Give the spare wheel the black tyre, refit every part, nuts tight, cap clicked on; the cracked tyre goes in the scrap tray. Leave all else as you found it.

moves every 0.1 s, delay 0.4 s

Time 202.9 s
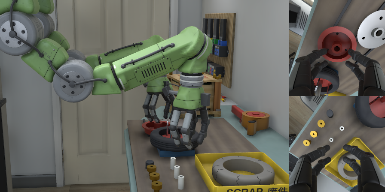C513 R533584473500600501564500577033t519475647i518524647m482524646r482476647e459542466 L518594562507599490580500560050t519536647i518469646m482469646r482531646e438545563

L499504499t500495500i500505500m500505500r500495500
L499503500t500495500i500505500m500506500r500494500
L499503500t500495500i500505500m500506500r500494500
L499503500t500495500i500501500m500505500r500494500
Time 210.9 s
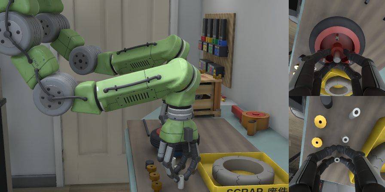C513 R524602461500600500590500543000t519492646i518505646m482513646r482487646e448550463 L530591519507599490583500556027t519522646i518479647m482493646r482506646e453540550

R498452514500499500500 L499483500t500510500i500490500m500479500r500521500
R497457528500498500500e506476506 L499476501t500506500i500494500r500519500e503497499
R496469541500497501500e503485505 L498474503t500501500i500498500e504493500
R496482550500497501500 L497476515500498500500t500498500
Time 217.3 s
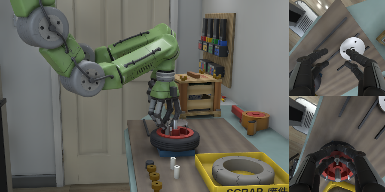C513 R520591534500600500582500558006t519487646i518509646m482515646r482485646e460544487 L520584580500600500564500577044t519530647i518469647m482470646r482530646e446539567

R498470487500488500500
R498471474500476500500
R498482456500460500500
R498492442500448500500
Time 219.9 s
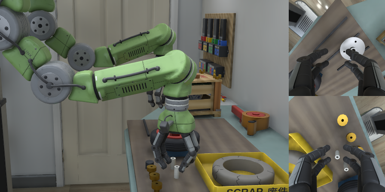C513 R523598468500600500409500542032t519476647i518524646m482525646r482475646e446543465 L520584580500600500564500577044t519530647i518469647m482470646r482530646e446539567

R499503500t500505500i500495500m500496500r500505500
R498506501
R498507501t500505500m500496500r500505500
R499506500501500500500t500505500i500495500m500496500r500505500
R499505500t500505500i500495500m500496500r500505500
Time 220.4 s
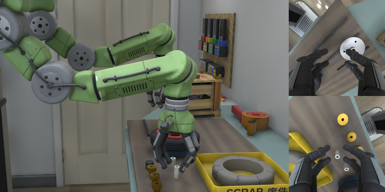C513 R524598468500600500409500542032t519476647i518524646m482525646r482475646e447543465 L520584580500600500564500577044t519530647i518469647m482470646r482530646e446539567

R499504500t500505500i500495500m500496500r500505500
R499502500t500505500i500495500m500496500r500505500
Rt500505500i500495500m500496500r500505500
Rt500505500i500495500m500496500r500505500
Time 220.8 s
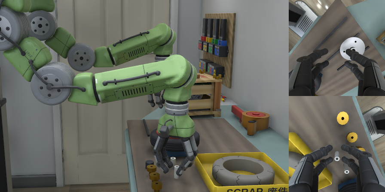C513 R523601468500600501409500542019t519483647i518518646m482519646r482482647e446544465 L520584580500600500564500577044t519530647i518469647m482470646r482530646e446539567

Rt500505500i500495500m500495500r500505500
Rt500505500i500495500m500501500r500500499
Rt500504500i500495500r500500499
Rt500501499i500498499m500496498r500504498
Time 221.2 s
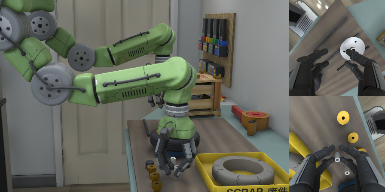C513 R523602468500600501409500542007t519489647i518512647m482515647r482487647e446544465 L520584580500600500564500577044t519530647i518469647m482470646r482530646e446539567

Rt500504498i500493497m500490497r500510497
Rt500503498i500496497m500492498r500508498
Rr500507498
R499497500t500502499
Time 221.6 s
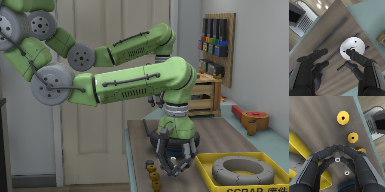C513 R523602468500600501409500542000t519494647i518508647m482516647r482487647e446544465 L520584580500600500564500577044t519530647i518469647m482470646r482530646e446539567

R499492500
R499485503i500496499
R499478510
R498473522
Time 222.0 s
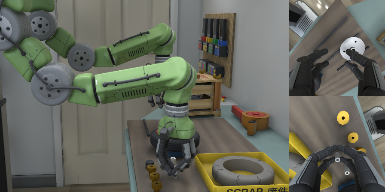C513 R523602468500600501409500542000t519494646i518507646m482515647r482489647e446544465 L520584580500600500564500577044t519530647i518469647m482470646r482530646e446539567

R498473537
R498475549
R498475554
R498475554
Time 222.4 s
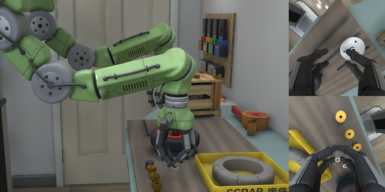C513 R523595471500600501409500542000t519494646i518507646m482515647r482489647e446543465 L520584580500600500564500577044t519530647i518469647m482470646r482530646e446539567

R498475553
R497479547
R498487535
R498494521
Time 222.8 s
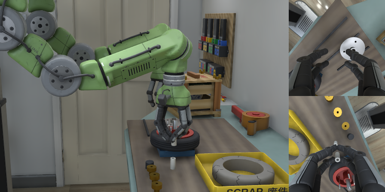C513 R523585491500600500409500542000t519494646i518507646m482515647r482489647e450540469 L520584580500600500564500577044t519530647i518469647m482470646r482530646e446539567

R498498509
R499499502
hold
hold
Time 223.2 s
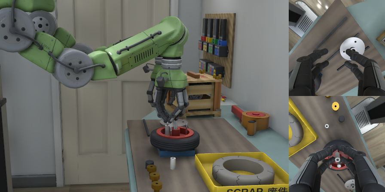C513 R522578509500600500409500542000t519494646i518507646m482515647r482489647e455536476 L520584580500600500564500577044t519530647i518469647m482470646r482530646e446539567

hold
hold
hold
hold
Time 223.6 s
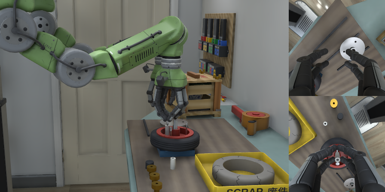C513 R522577510500600501409500542000t519494646i518507646m482515647r482489647e456536477 L520584580500600500564500577044t519530647i518469647m482470646r482530646e446539567

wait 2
R499500499
R498502499
R499504499
R499506499
R499506499
R499504499
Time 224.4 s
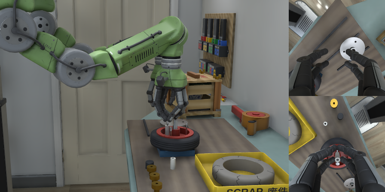C513 R522578510500600501409500542000t519494646i518507646m482515647r482489647e456536477 L520584580500600500564500577044t519530647i518469647m482470646r482530646e446539567

R499502500
hold
hold
R499499499
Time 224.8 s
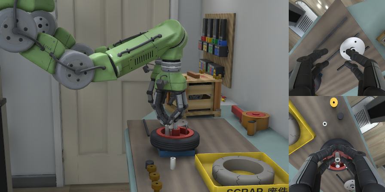C513 R522580510500600501409500542000t519494646i518507646m482515647r482489647e455537477 L520584580500600500564500577044t519530647i518469647m482470646r482530646e446539567

hold
hold
R499499499
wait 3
R499509499
R499518499
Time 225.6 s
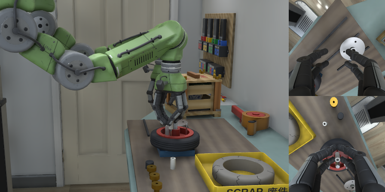C513 R522581510500600501409500542000t519494646i518507646m482515647r482489647e455537476 L520584580500600500564500577044t519530647i518469647m482470646r482530646e446539567

R499520499
R499517499
R498514499
R499510499
R499506499
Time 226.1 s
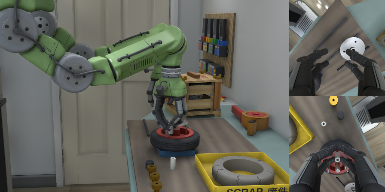C513 R522585510500600501409500542000t519494646i518507646m482515647r482489647e455539476 L520584580500600500564500577044t519530647i518469647m482470646r482530646e446539567

hold
hold
hold
Rt500500499i500498499m500495498r500505498
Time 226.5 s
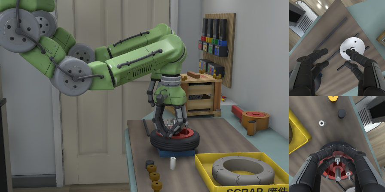C513 R522591510500600501409500542000t519494646i518507646m482515647r482489647e454541476 L520584580500600500564500577044t519530647i518469647m482470646r482530646e446539567

Rt500493500i500506500m500501499r500498499
Rt500485501i500514501m500508500r500490500
Rt500484501i500517501m500510500r500488500
R499498500t500489500r500489500
R499496500i500506500r500492500
R499486499
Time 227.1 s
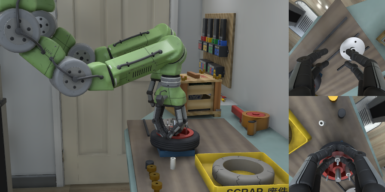C513 R522591510500600501409500542000t519492646i518508646m482515647r482488647e454541476 L520584580500600500564500577044t519530647i518469647m482470646r482530646e446539567

R500477498500498500500r500499500
R501477494500488500500r500501500
R502485488499476500500
R505496482500463500500
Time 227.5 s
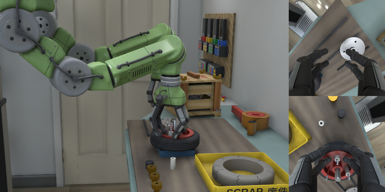C513 R522591510500600501409500542031t519476647i518524647m482524647r482476646e454541476 L520584580500600500564500577044t519530647i518469647m482470646r482530646e446539567

R507505478500454500500
R507511477500450500500
R506512478500450499500
R505511480500449499500
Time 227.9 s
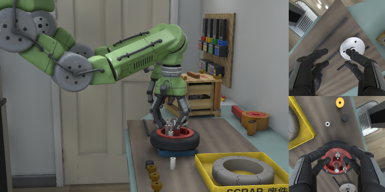C513 R523583507500600500403500526032t519476646i518524647m482525647r482475646e454538475 L520584580500600500564500577044t519530647i518469647m482470646r482530646e446539567

R505510482500449499500
R504510483500449499500
R503511483500450499500
R501511485500451499500
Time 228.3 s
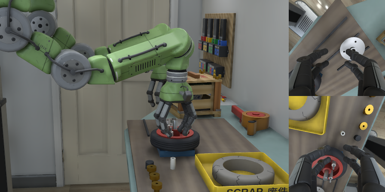C513 R526586499500600500409500459032t519476646i518524647m482525647r482475646e454536473 L520584580500600500564500577044t519530647i518469647m482470646r482530646e446539567

R500511486500454499500
R499514490500466500500
R500514494500480500500
R499510498
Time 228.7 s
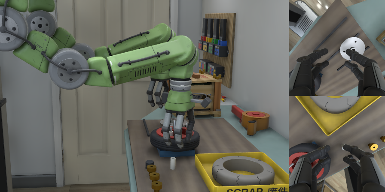C513 R528591491500600500459500409032t519476646i518524647m482525647r482475646e454535471 L520584580500600500564500577044t519530647i518469647m482470646r482530646e446539567

R499504499500498499500
hold
hold
hold
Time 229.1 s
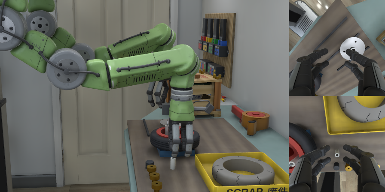C513 R528597487499600500508500400032t519476646i518524647m482525647r482475646e453536469 L520584580500600500564500577044t519530647i518469647m482470646r482530646e446539567

hold
R499503501t500502500i500497500m500497500r500502500
R499506501t500505500i500494500m500495500r500505500
R499508501m500495500
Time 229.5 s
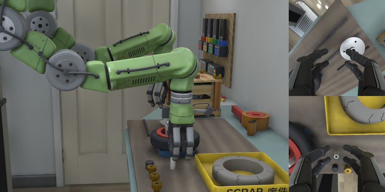C513 R528598487500600500509500400032t519476646i518524647m482525647r482475646e453536469 L520584580500600500564500577044t519530647i518469647m482470646r482530646e446539567

R499507500t500505500i500494500m500495500r500505500
R498505500t500505500i500494500m500495500r500505500
R499503500t500504500i500494500m500495500r500505500
R499502500t500504500i500494500m500495500r500505500
Rt500504500i500494500m500495500r500505500
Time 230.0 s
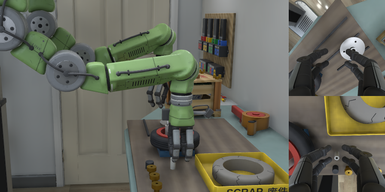C513 R528600487500600500509500400024t519480646i518520647m482521647r482479646e453537469 L520584580500600500564500577044t519530647i518469647m482470646r482530646e446539567

Rt500504500i500494500m500495500r500505500
Rt500504500i500494500m500499500r500499500
Rt500504500i500494499m500500499r500499499
Rt500504500m500500499
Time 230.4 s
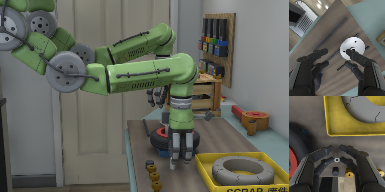C513 R528602487500600500509500400012t519485646i518513647m482515647r482485646e453537469 L520584580500600500564500577044t519530647i518469647m482470646r482530646e446539567

Rt500505500r500501500
Rt500501500m500499500r500501500
R499498500t500503498i500494497m500494498r500505498 L501501501t500498500i500503500m500502500r500498500
R499494500r500505498 L508507505500503500500t500497500i500505499m500504500r500496500
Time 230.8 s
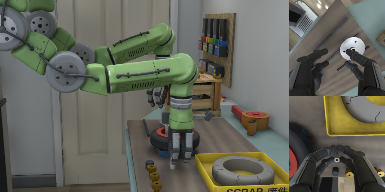C513 R528602487500600500509500400000t519491646i518506647m482514647r482485647e453537469 L520584580500600500564500577044t519530647i518469647m482470646r482530646e446539567

R499487500t500504498i500493497m500494498r500506498 L518515510500508500500t500498500i500502500m500502500r500498500
R501477504i500494498r500505499 L528524516500512500500t500496499i500505499m500505499r500496499
R503470510 L533529519501514499500t499500500i500500501m500499500r500501500
R509469525i500494498 L528527517501512499500t500501500i500499500
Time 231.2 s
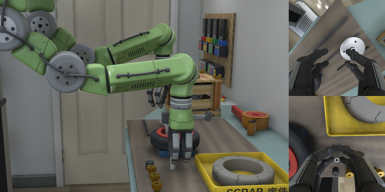C513 R528602487500600500509500400000t519492647i518505647m482514647r482485646e453537469 L520584580500600500564500577043t519529647i518470647m482471646r482529646e446539567

R514471539 L518520511501508499500m500498501
R516474547t500503499 L507510505500504499500i500499500
R516476550i500495498 L501504501
R516478549
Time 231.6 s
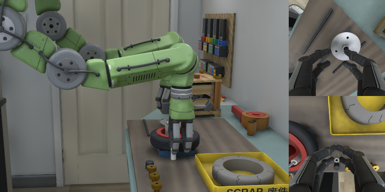C513 R529594489501600500509500400000t519492646i518505647m482513646r482486646e453535470 L530593586499600500575501566035t518526646i518474646m482474646r482526646e456539570

R516480547
R512487536 L499499500
R508494524
R503499511
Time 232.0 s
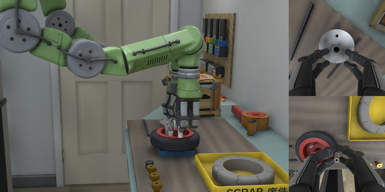C513 R536583507500600500509500400000t519492647i518504647m482513646r482486646e464529478 L536599589500600500580500560039t519528646i518472647m482472647r482528646e460539572

Rt500503498
hold
R499499498500500500500
hold
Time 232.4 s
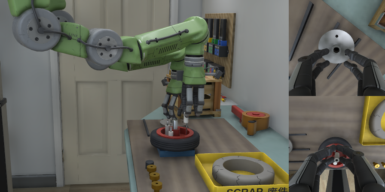C513 R541578523500600500509500400000t519492647i518504647m482513646r482486646e473523487 L536599589500600500580500560039t519528646i518472647m482472647r482528646e460539572

Rt500503499i500496498
hold
L499499499
Rt500503499
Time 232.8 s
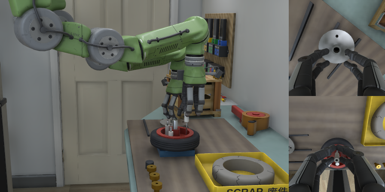C513 R541578524500600500509500400000t519492646i518504647m482513646r482486646e473523488 L536599589500600500580500560039t519528646i518472647m482472647r482528646e460539572

hold
hold
R499500499 L499505499t500498500i500503500m500503500r500499500
R500502499 L498510498500501500500t500496500i500505500m500505500r500496500
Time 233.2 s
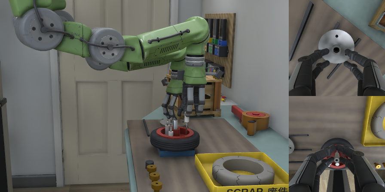C513 R542578524500600500509500400000t519492646i518504646m482513646r482486646e474522488 L536599589500600500580500560039t519528646i518472647m482472647r482528646e460539572

R500504499 L498511498i500505500m500505500
R499505498t500502498 L499508499t500496501i500505500m500505500r500496501
R498506498 Lt500496501i500505500m500505500r500496501
R498505499 Lt500495500i500505500m500506500r500495500
L499500499t500494500i500505500m500505500r500494500
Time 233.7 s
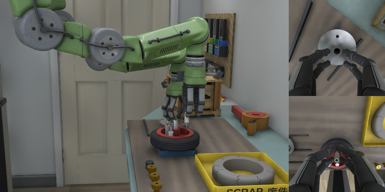C513 R542578524500600500509500400000t519492646i518504646m482513646r482486646e474523488 L535602589500600500580500560033t519525646i518476647m482476647r482526646e460539572

Rt500503499 Lt500498500i500500499m500506500r500494500
Lm500506500r500495500
Lm500506500r500494500
Lt500500499m500506500r500494500
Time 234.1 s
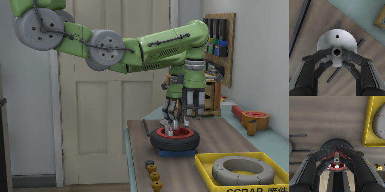C513 R541581524500600500509500400000t519491646i518504646m482513646r482486646e473524487 L535604589500600500580500560024t519520647i518480647m482482647r482521647e460540572

Ri500497498 Li500500501m500506500r500494500
Lm500506500r500494500
Lm500505500r500494500
Rt500502499 Lr500494500
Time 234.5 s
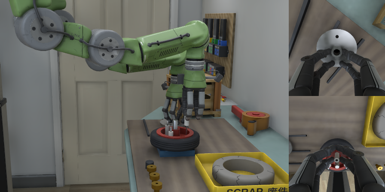C513 R542581524500600500509500400000t519491646i518504646m482513646r482486646e473524487 L536604589500600500580500560024t519519647i518479646m482488647r482514647e460539572

Lt500494498i500509497m500508496r500492496
Lt500488496i500518493m500516491r500484491
Lt500484494i500524490m500523487r500479487
Lt500484494i500522491
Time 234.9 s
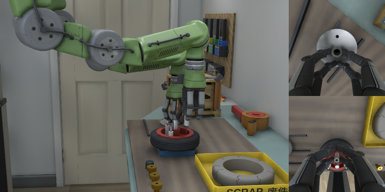C513 R541581524500600500509500400000t519491646i518504646m482513646r482486646e473524487 L535604589500600500580500560025t519520647i518479647m482494647r482508647e460539572

Li500522491
hold
hold
hold
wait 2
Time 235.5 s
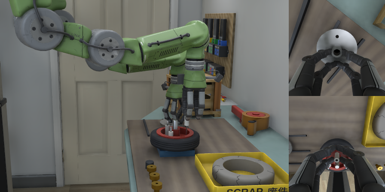C513 R542581524500600500509500400000t519491646i518504646m482513646r482486646e473524487 L535604589500600500580500560020t519518646i518481646m482496646r482506646e460540572

R499509499
R499518499
R499520499
R499517499
R499514499
R499511499
R499505499
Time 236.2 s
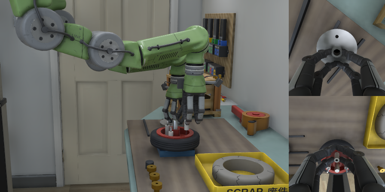C513 R542585524500600500509500400000t519491646i518504646m482513646r482486646e473525487 L535604589500600500580500560020t519518646i518481646m482496646r482506646e460540572

hold
hold
hold
hold
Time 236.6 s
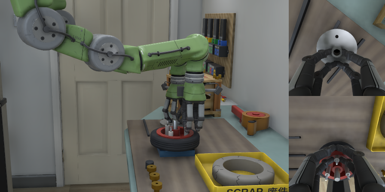C513 R542591524500600500509500400000t519491646i518504646m482513646r482486646e473527487 L535604589500600500580500560020t519518646i518481646m482496646r482506646e460540572

hold
R499500499i500497499 L499493499
Rt500497500i500504500m500500499r500501499 L499486499
Rt500488501i500515501m500507500r500494500 L499476497
Rt500484501i500521501m500511500r500490500 L498468493
R499498499m500511501r500490501 L498462482
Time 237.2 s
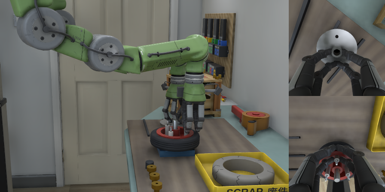C513 R542591524500600500509500400000t519491646i518504646m482513646r482486646e473527487 L535604589500600500580500560020t519518646i518481646m482496646r482506646e460540572

R499496499m500506500r500494500 L497461469
R499486499m500503500 L496470456
R498476497500501500500i500501500m500501500 L496480448500501500500
R494474484500508499500 L495489444
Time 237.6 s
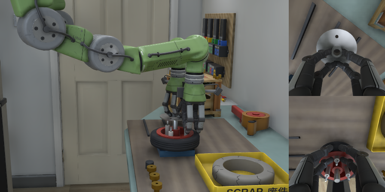C513 R542591524500600500509500400020t519480646i518516647m482518646r482481646e473527487 L535595588500600500580500560020t519518646i518481646m482496646r482506646e459538571

R489480468500517499500t500501500i500499500 L495492443500501501500
R483489452500526499500 L495493442500501501500
R479496442500532499500 L495492442t500484493
R477501436500535499500 L495493442499501500500
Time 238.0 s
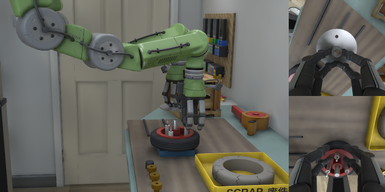C513 R542586524500600500509500400035t519475647i518525647m482524646r482476646e473526487 L534583572501600500580499559020t519518646i518481646m482496646r482506646e458536565

R476501436499536500500 L495494444
R475501437498536500500 L496493445499501500500e506495480
R475501438498536500500 L496494449e506495480
R475502438498536500500 L497498461e505496484
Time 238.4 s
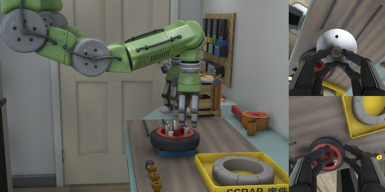C513 R536581507502600500476501403033t519475647i518525647m482524646r482475646e463530478 L532580549500600501581499558020t519518646i518481646m482496646r482506646e457534557

R474502439498536500500e486502492 L497501475e504499490
R474505441498536500500e475502490 L498502489
R474511443497535500500
R478525452497529500500
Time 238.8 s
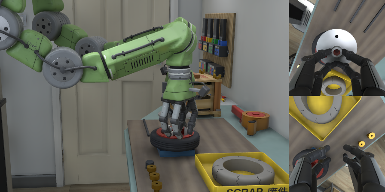C513 R526581481503600499432501427033t519475647i518525647m482524646r482475646e450535468 L531578526500600501582500557020t519518646i518481646m482496646r482506646e459532549

R483538465498522500500
R490539480498513500500
R495531491
R498516498499501500500
